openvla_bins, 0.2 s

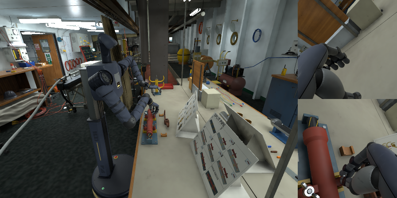R 41 132 1364, 4 93 37, 67 -30 68, 0, tips 14 38 124, 21 50 125, 4 57 124, -12 55 123, -28 50 109. L 97 -61 1629, 39 76 52, -90 44 2, 63, tips 15 -8 124, 20 -86 125, 4 -86 125, -12 -87 121, -27 -88 110. Base. Camera 708, -3 -93 -37

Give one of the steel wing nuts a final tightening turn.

129 128 128 130 154 137 0 128 128 128 128 129 128 128 128 128 128 128 128 128 128 128 128 128 128 128 128 128 170 128 128 128 128 128 128 128 128 128 128 128 128 128 128 128 128 128 128
